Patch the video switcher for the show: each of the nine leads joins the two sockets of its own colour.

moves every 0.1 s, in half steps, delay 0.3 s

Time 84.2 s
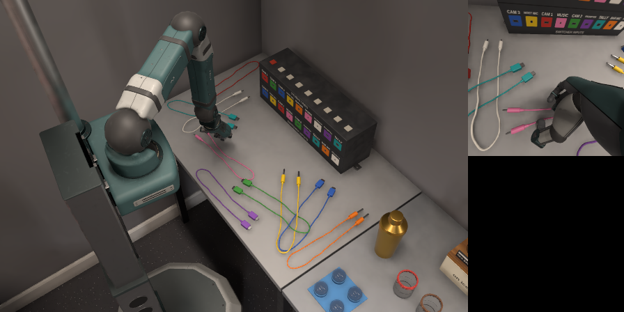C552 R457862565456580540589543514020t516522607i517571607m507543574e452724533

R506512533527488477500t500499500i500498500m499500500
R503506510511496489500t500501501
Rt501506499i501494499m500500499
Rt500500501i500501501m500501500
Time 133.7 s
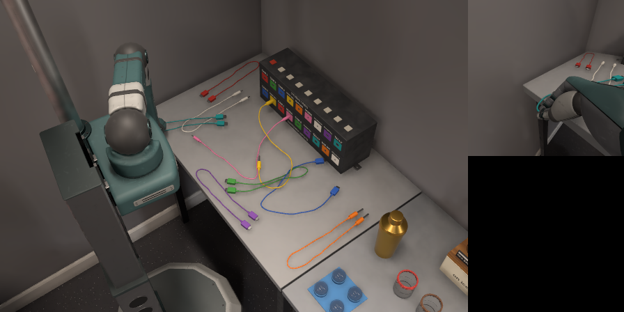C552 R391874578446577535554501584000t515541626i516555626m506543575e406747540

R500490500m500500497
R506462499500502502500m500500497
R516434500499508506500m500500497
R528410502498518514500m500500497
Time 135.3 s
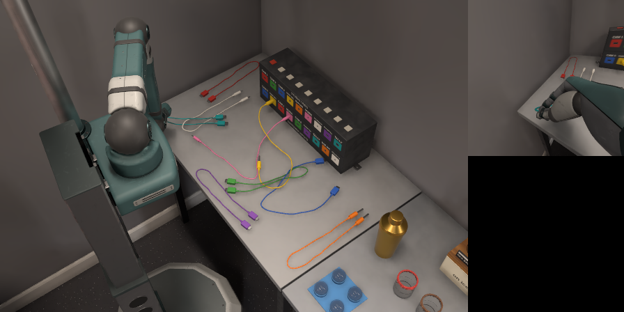C552 R402845579442568546570512570000t516541626i517553626m506544565e414718540

R582418509502534518500
R584420509502532518500
R588424507502530514500
R592430508503528510500
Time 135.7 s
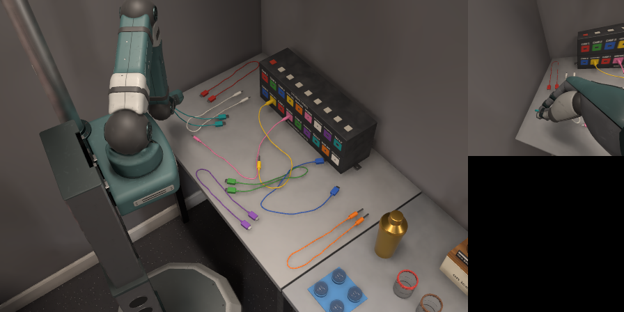C552 R418825580446558561583525550000t516541626i517553626m506544565e424699533

R597442511501524504500
R605454514500520498500
R611460514497516492500
R613462513496512487500
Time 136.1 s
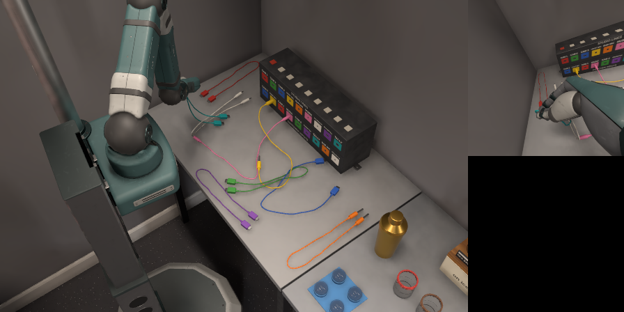C552 R437809583455552572589533532000t516541626i517553626m506544565e434686524

R601466511496508487500
R586470509495508489500
R556482505
R526492501
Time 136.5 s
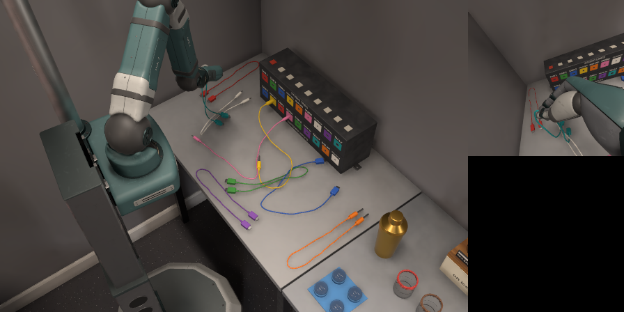C552 R460800586466556576594527521000t516541626i517553626m506544565e442680516

R506498499500500498500
hold
hold
hold
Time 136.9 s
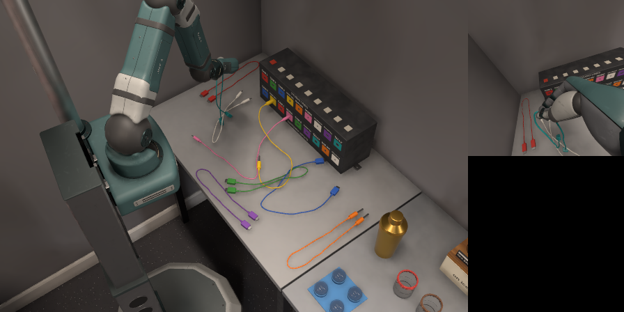C552 R470797587471559575595524518000t516541626i517553626m506544565e445679514

hold
hold
R511508506498500498500
R525514511499500496500
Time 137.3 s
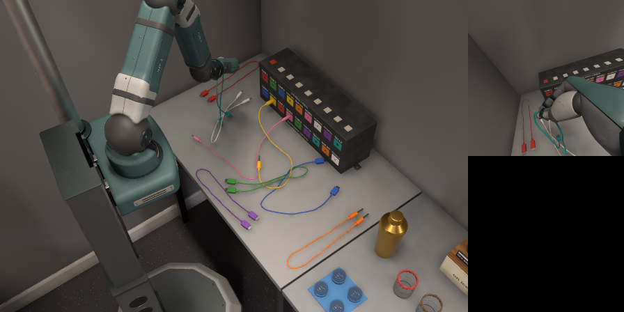C552 R470797587471559575595524518000t516541626i517553626m506544565e445679514

R536520519497498494500
R542524522495498491500
R546524522495498491500
R546524522495500491500
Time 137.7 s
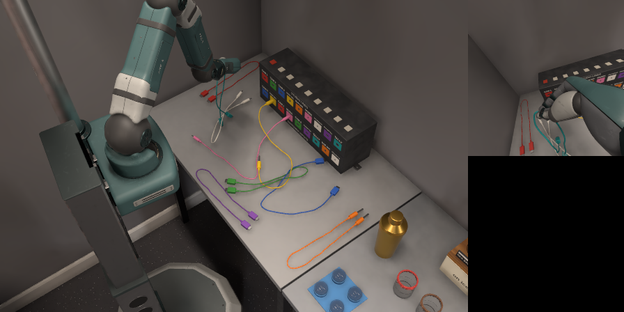C552 R472799588472560575596522518000t516541626i517553626m506544565e446680515

R540522517497500494500
R530516514499500496500
R517508508498500498500
hold
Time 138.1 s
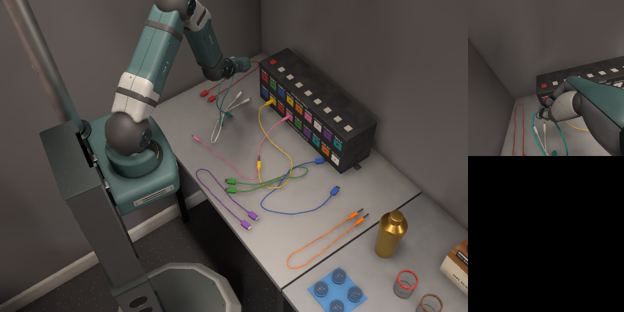C552 R482805594475564572597517519000t516541626i517553626m506544565e452688518

hold
hold
hold
hold
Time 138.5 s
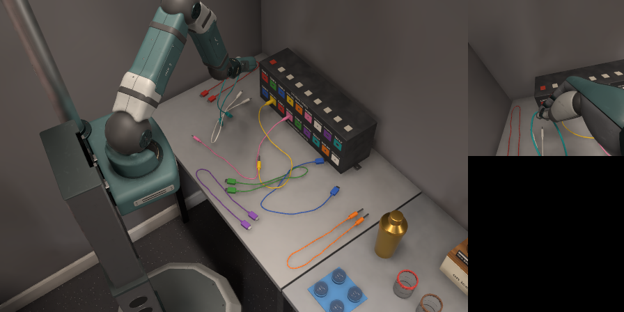C552 R485806595475566571597516519000t516541626i517553626m506544565e453689519

R496504518515500494500
R489508541529498492500
R484512562533500496500
R482512576528500506500
R484514579519500512500
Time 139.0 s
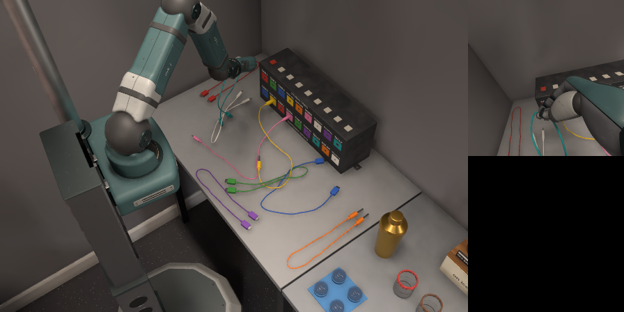C552 R485807598477561576597512520000t516541626i517553626m506544565e453694522

R484516579512500514500
R486526577508500513500
R489536573506500513500
R489546569503498508500
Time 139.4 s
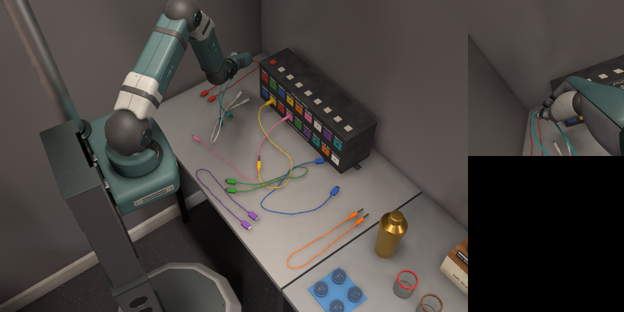C552 R481809612475547585597511522000t516541626i517553626m506544565e451703528

R489552567501498506500
R494556562501498506500
R497558556501498504500
R500554544501500504500
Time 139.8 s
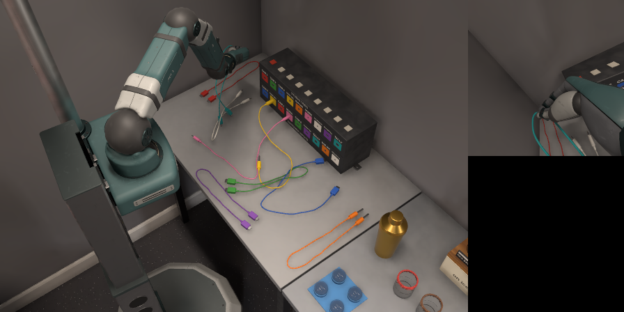C552 R478817631470540587595519524000t516541626i517553626m506544565e448721534

R502544531503500504500
R502524514
R501508504
hold
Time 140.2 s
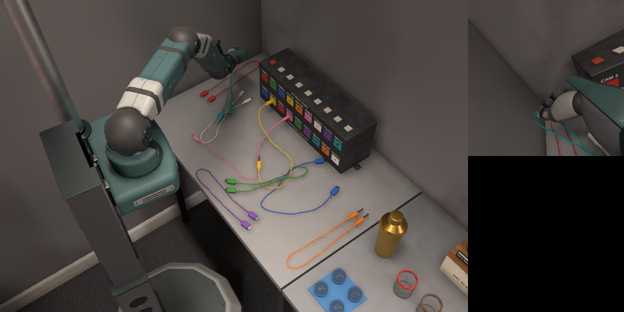C552 R477829642468538587594523525000t516541626i517553626m506544565e446739536

R502500498
hold
hold
hold
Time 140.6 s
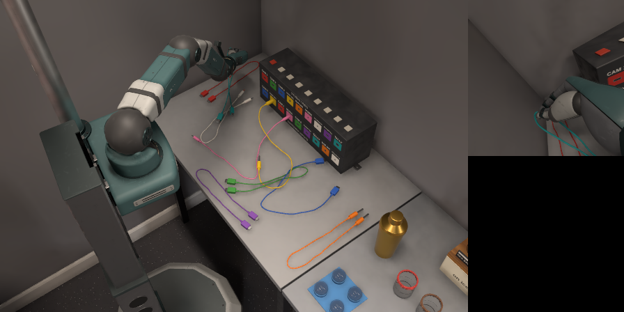C552 R477831643468537587594523525000t516541626i517553626m506544565e446740536

R502500500
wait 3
R500482486500500500500
R498462469500502500500
R497446457
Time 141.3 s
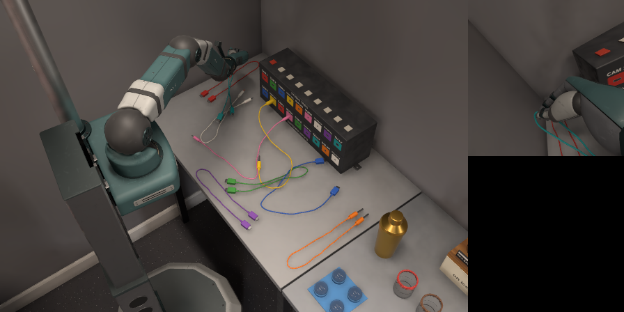C552 R477831644468537587594523525000t516541626i517553626m506544565e446741536

R495436449500502502500
R493434445499504504500
R491436442501504504500
R488442438501504504500
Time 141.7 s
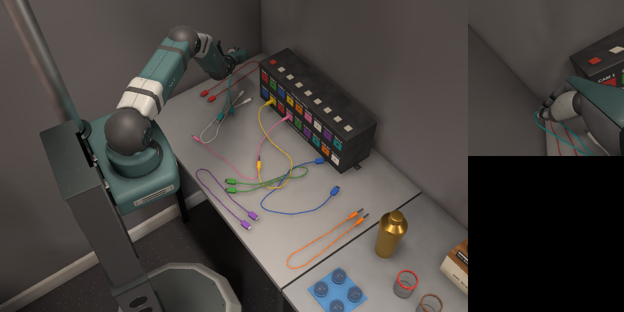C552 R477823636469537588594523524000t516541626i517553626m506544565e447724535

R486448434501504504500
R485452429501504506500
R483456427503504506500
R481462425502504502500
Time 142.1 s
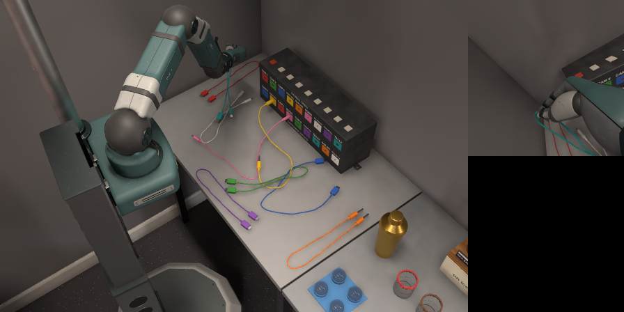C552 R475809623471536589594525521000t516541626i517553626m506544565e447707531

R482466423
R482472421500502500500
R482476421500504500500
R483470431
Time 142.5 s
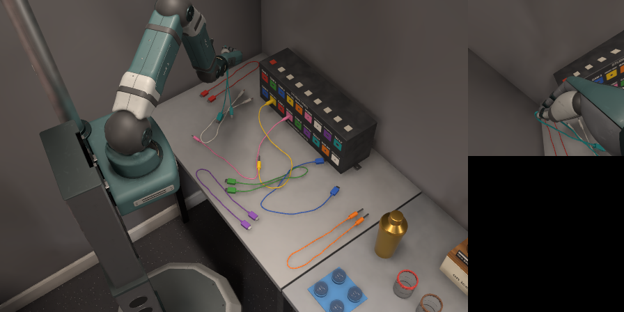C552 R472800607473534590594528518000t516541626i517553626m506544565e446693525

R485462446499500496500
R490454466497496492500
R496454487495494489500
R498470498
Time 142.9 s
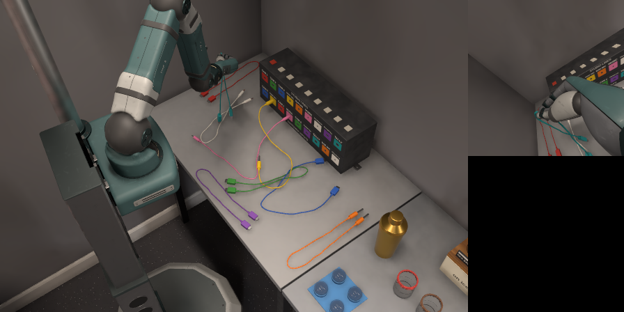C552 R469794591475534591595527516000t516541626i517553626m506544565e445684518

R500490500498498498500
R500500502
hold
hold
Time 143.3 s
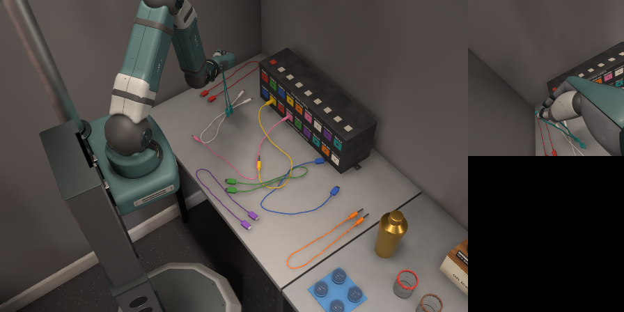C552 R468786588475538589596522518000t516541626i517553626m506544565e443678514

hold
hold
hold
hold
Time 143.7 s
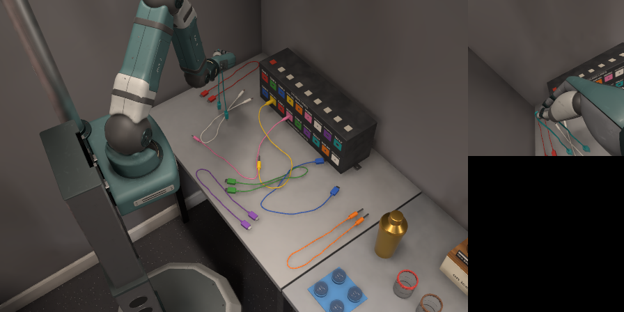C552 R468787589475538589596522518000t516541626i517553626m506544565e443678514

hold
hold
hold
hold
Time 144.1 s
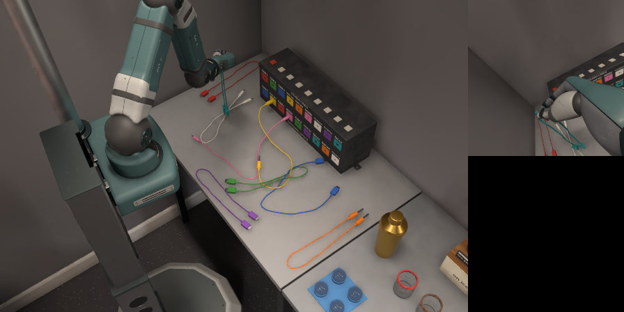C552 R468787589475538589596522518000t516541626i517553626m506544565e443678514

hold
hold
hold
hold
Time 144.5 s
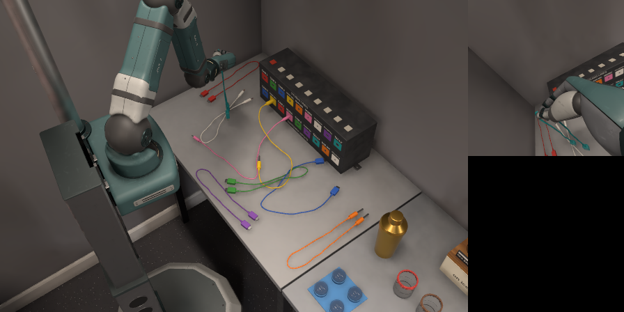C552 R468787589475538589596522518000t516541626i517553626m506544565e443678514

hold
hold
hold
hold
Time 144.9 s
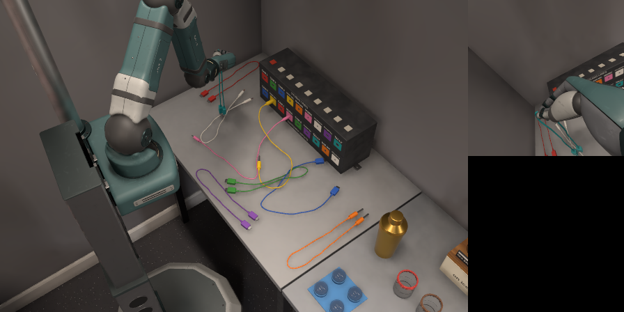C552 R468787589475538589596522518000t516541626i517553626m506544565e443678514

hold
hold
hold
hold
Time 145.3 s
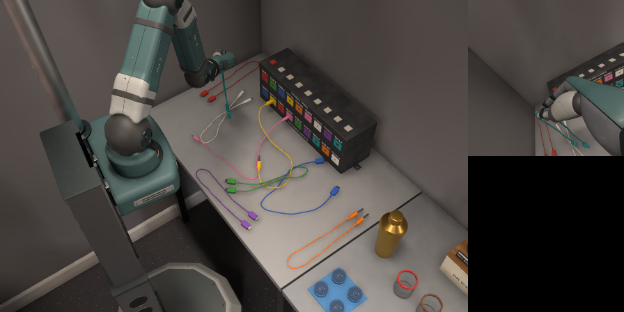C552 R468787589475538589596522518000t516541626i517553626m506544565e443678514

hold
hold
hold
hold
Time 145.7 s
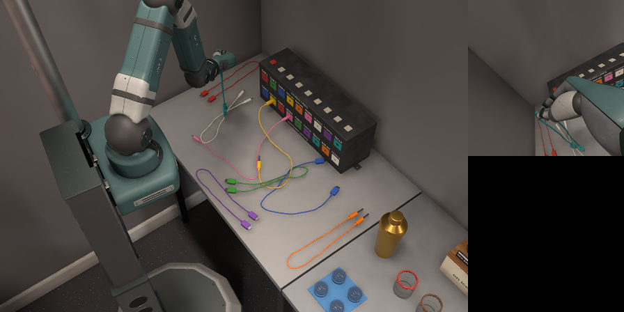C552 R468787589475538589596522518000t516541626i517553626m506544565e443678514

hold
hold
hold
hold
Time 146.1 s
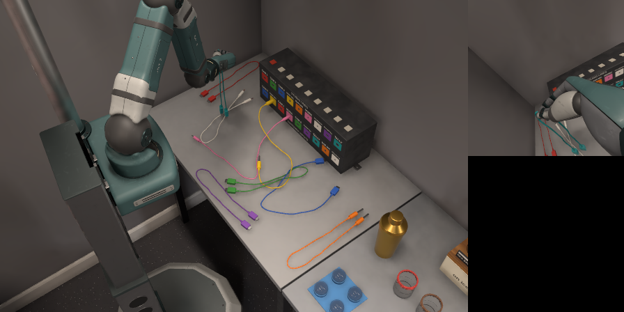C552 R468787589475538589596522518000t516541626i517553626m506544565e443678514

hold
hold
hold
R512496485489498493500
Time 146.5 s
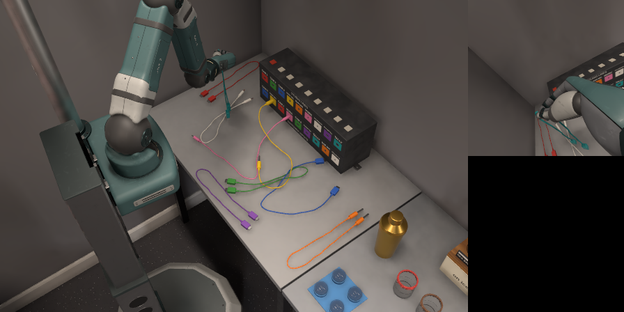C552 R468787589475538589596522518000t516541626i517553626m506544565e443678514

R522494471477496487500
R530492457478496481500
R535492450481494475500
R537494446477494477500
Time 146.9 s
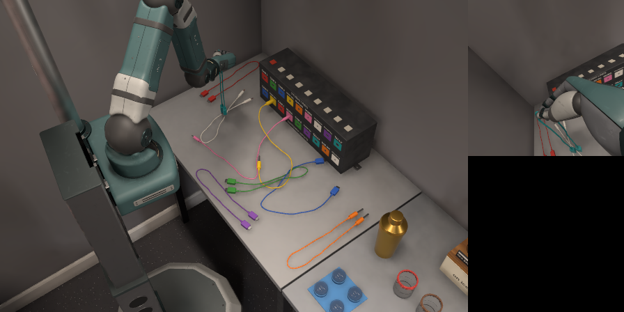C552 R470787587475544586596520518000t516541626i517553626m506544565e444675511

R542492443472496480500
R551490430466496480500
R561490415462494479500
R571490406460494479500
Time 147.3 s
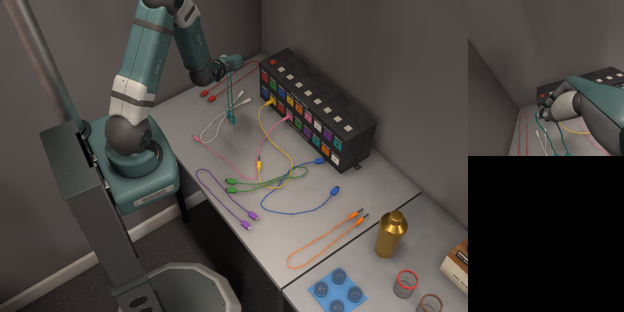C552 R477786576480561576598507519000t516541626i517553626m506544565e446669503

R573490401458492480500
R576490399458492484500
R578492399461494487500
R581494402463494491500
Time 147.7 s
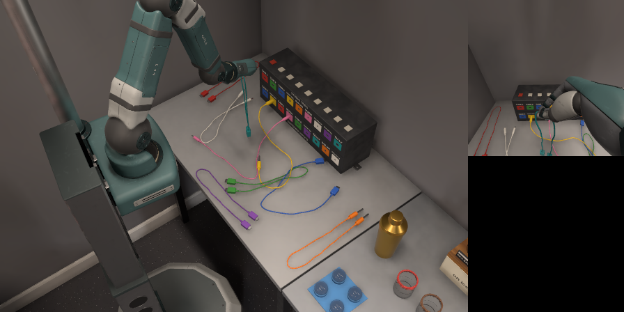C552 R491785557489582556597498523000t516541626i517553626m506544565e447662489

R585494402463494493500
R587496404467494492500
R591496405472494486500
R593498405476494487500
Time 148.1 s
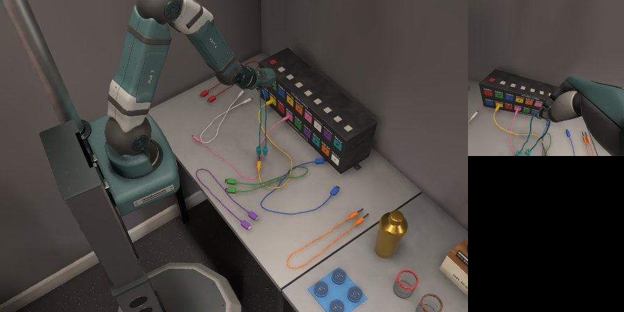C552 R507784535494595529596497529000t515541626i517553626m506544565e449659479

R593500407477496487500
R596500410477496489500
R600502416477494491500
R602504431479492491500t501506498i500493498
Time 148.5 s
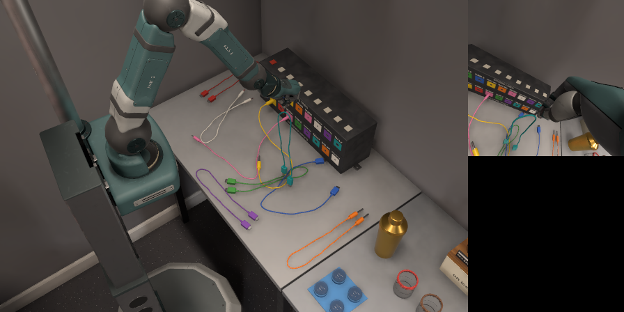C552 R523783517500599512594496534000t515543625i517551626m506544565e453660475

R606508445481492491500m500500501
R610510464485492494500m500500502
R610512478488494496500t502503499i501496499m500499504
R607512484490494497500i501497499m500499505
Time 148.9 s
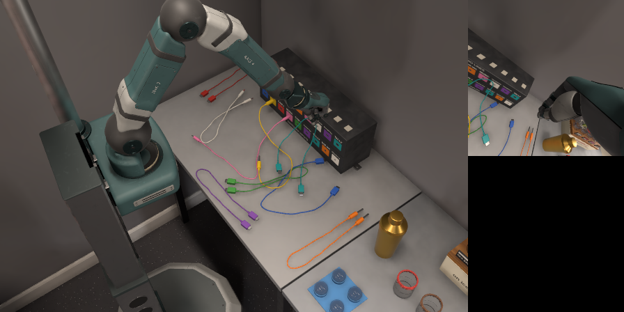C552 R547784499507600494592496540000t514542625i517553626m506544565e465666470

R599512487491494495500
R583512497493494495500t501504498m500500503
R570510507496496498500t501502499i500501500m500500502
R562510518498498498500m500500503
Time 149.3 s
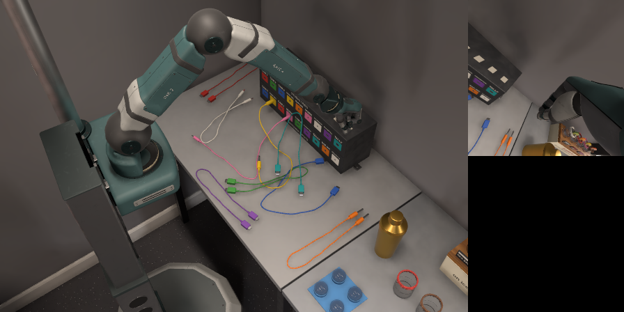C552 R570786494510598485590498544000t514540625i517551626m506543569e478677470

R557512524500498498500
R549510525500498498500m500500502
R540510519
R521512511
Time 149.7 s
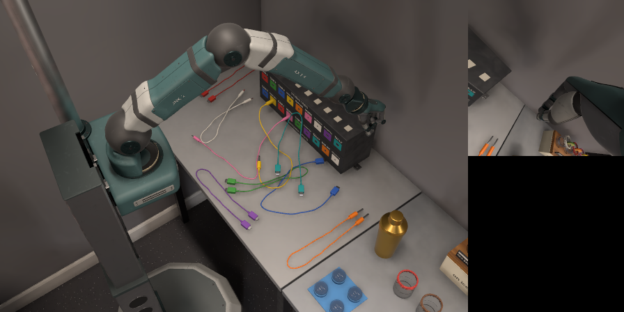C552 R585788496511598482588498547000t514539625i517550625m506543572e486687472

R504516502t501503499
R493518495i500502501
R489518493
R485514490
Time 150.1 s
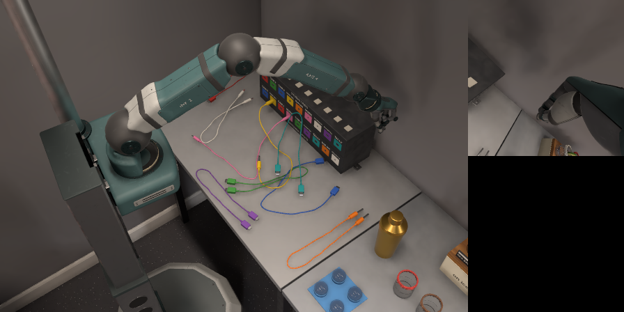C552 R592791499512598483588498548000t514539625i517550625m506543574e489693473

R483514490t501506498i500497499m500500499
R479512487500502500500t501506498m500500497
R476514483
R470514480498500500500t501505498i501498499m500500497
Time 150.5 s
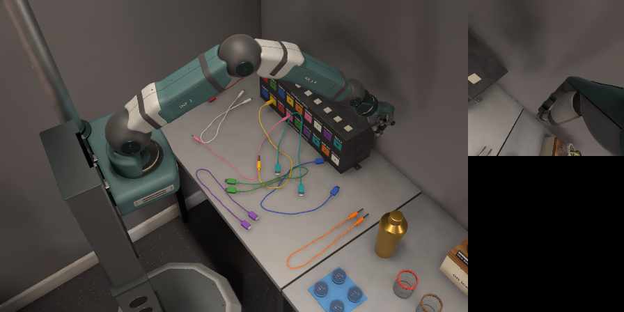C552 R589795497512598482588498548000t514540625i517552626m506543574e489692473

R468514480496498499500
R470512480t501503499i500500499
R476512483t501503499i500502500m500500501
R485506490m500500502
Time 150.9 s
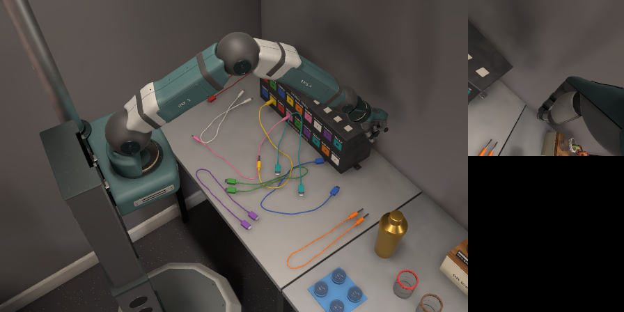C552 R584798493513598482588498547000t514540624i518550625m506543570e487689471

hold
Rm500500502
hold
hold
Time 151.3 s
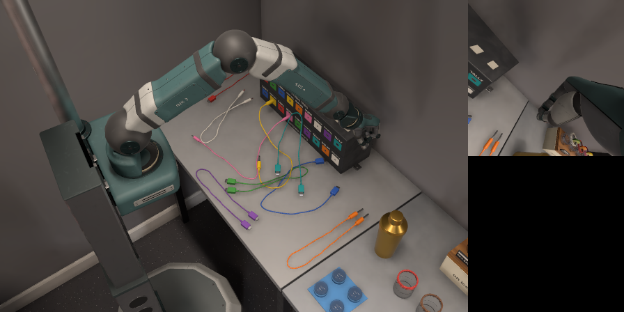C552 R579800491513597481588498548000t514539625i518550625m506543571e486687471

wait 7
Rt501503499
hold
hold
hold
Rt500503498
Rm500500499
Rt500504499
R498502500t500505499i500501500m500500498
R480512512499496496500t501502499i500504500m500500499
R454528524497488492500t501494500i499511502m500500501
R424542539496482485500t501487500i499519502m500500503
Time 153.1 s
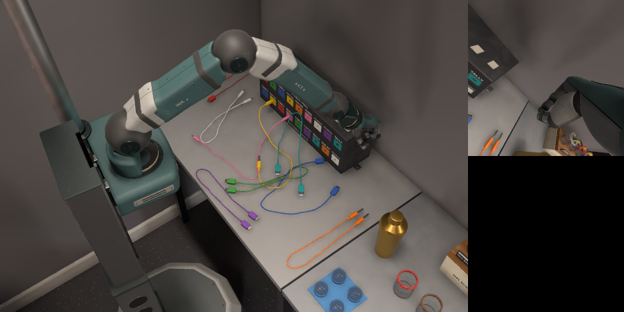C552 R579800491512597481588498548000t514538624i518550625m506543572e486687471

R405554550496478481500t500487500i497521502
R396560553494474481500t500491500i498512499
R398560553494472481500t500497500i499503498
R400562558495472479500
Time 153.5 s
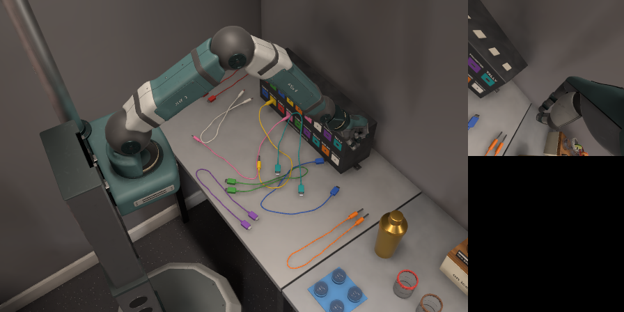C552 R568806497522595480582492556006t515531624i517561628m506543573e484686475

R403562562497470479500t500501500i499499499
R420562574497470479500
R438564587497468477500t500502500
R451566597497468477500
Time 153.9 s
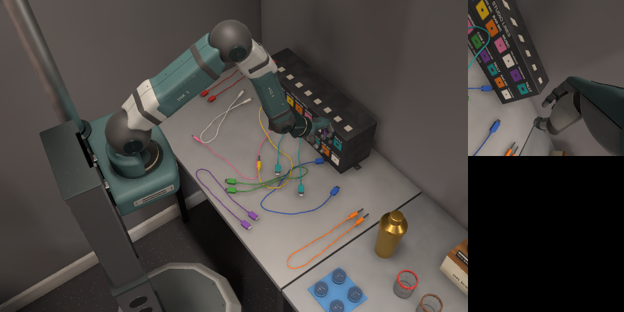C552 R549818507538591482569484570015t515526624i516567626m506543574e484690482

R456566603499468478500
R458564605499468478500
R460564606501470476500
R468554589503476480500
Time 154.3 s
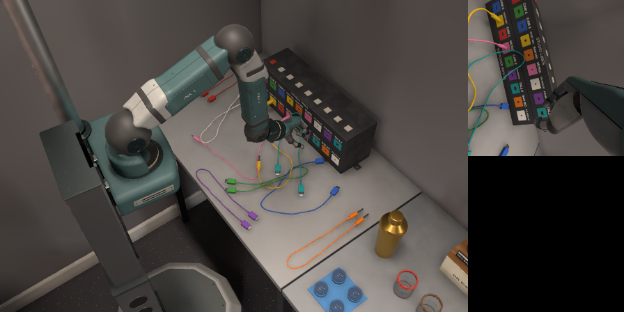C552 R536831524556583491548477585013t515527624i515567625m506543574e486705497

R475542567502482486500
R485522540501490492500
R492508517501496496500
R497500506
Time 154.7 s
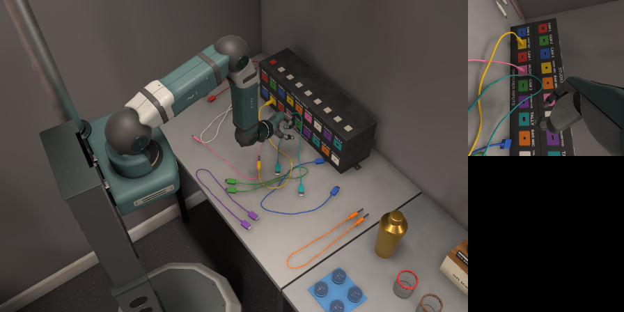C552 R528845547570571505523471593012t515528624i515567625m506543574e481727512

hold
hold
hold
R506502497516510514500t500503500i500498500
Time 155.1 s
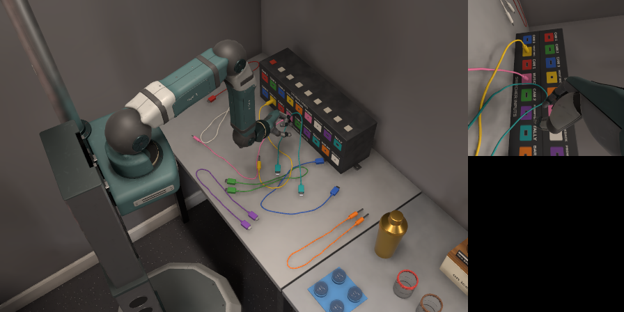C552 R527847551572569507519470594012t515528624i515567625m506543574e480728513

R513506496533522526500
R519512492549532539500t500503500i500498500
R521514491561538546500t500499500i500501500
R522516489567540547500t501503499i501497499m500500498
R524516489568538547500t500499500i500501500m499500500
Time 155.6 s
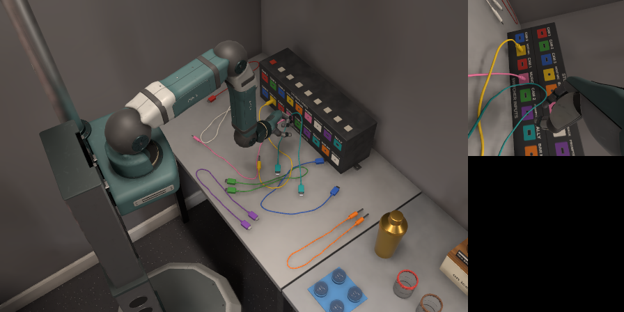C552 R528848550563577512534459585009t515530624i515566625m506543574e482730511

R524520487568538547500t500504499i500497499m500500499
R522520487569536545500t500504499i500497499m500500497
R522520487569536543500
R522520487569534543500m500500497
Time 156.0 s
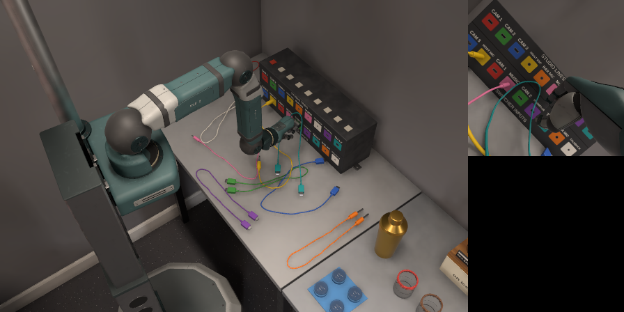C552 R532852549540583538571445545008t515531624i516565625m506543573e485737507

R518520488562528538500m500500497
R515518492552522531500m500500497
R511518506532512518500m500500497
R510520519m500500497
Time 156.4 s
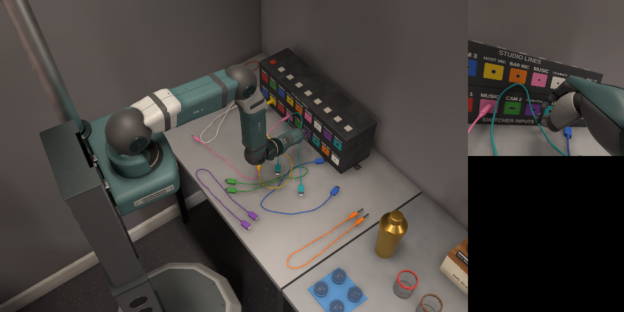C552 R536855548529570565591459504003t515535623i516561624m506544570e487745504

R509522527500496500500
R509520527m500501498
R505516521i500499500
R504510515500498500500t500499502i499502502m500500509
